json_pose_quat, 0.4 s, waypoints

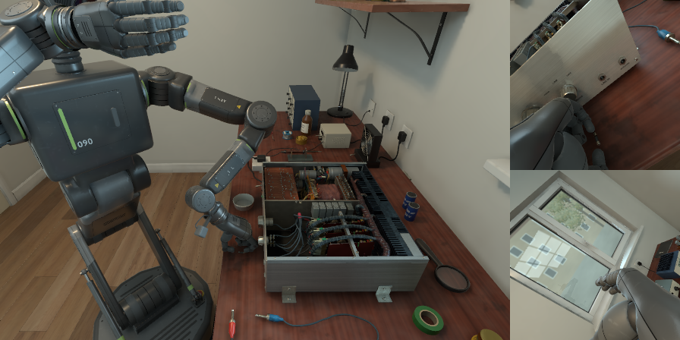R 387 75 664, 30 95 9, 96 -30 -2, 96, tips 15 -12 123, 21 106 124, 4 106 125, -13 107 122, -28 104 102. L 385 198 6, 0 -1 -100, -72 -69 1, 15, tips 17 -26 106, 17 -68 108, 6 -43 74, -10 -40 66, -21 -39 60. Camera 842 -183 684, -60 59 -54, 71 71 -1
{"right": {"position": [0.387, 0.075, 0.664], "rotation": [0.444, -0.549, -0.394, -0.589], "gripper": 0.096, "thumb": [0.015, -0.012, 0.123], "index": [0.021, 0.106, 0.124], "middle": [0.004, 0.106, 0.125], "ring": [-0.013, 0.107, 0.122], "little": [-0.028, 0.104, 0.102]}, "left": {"position": [0.385, 0.198, 0.006], "rotation": [0.003, 0.920, -0.392, 0.001], "gripper": 0.015, "thumb": [0.017, -0.026, 0.106], "index": [0.017, -0.068, 0.108], "middle": [0.006, -0.043, 0.074], "ring": [-0.010, -0.040, 0.066], "little": [-0.021, -0.039, 0.060]}}

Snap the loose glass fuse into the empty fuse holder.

{"left": {"position": [0.388, 0.202, -0.004], "rotation": [0.003, 0.921, -0.390, 0.002], "thumb": [0.018, -0.026, 0.107], "middle": [0.006, -0.044, 0.075]}}
